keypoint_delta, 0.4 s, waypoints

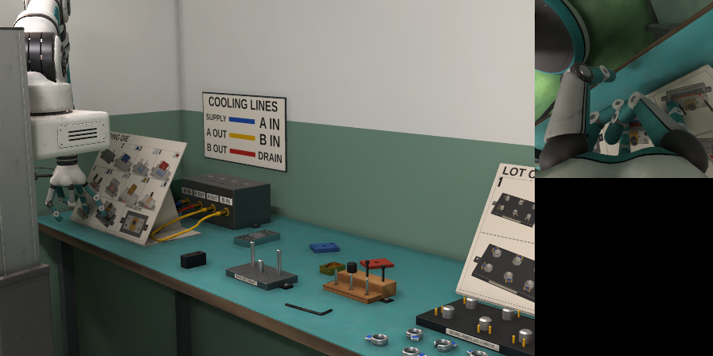R -573 479 2098, 0 100 0, 75 0 66, 129, tips 0 -33 146, -22 7 85, 51 75 147, -53 78 144, 14 6 110. Base. Camera 531, 0 18 98, 100 1 0

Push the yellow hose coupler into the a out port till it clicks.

R519501518504500504495501496t500500500i502500508m508492499r497488505l506501487 B500500500
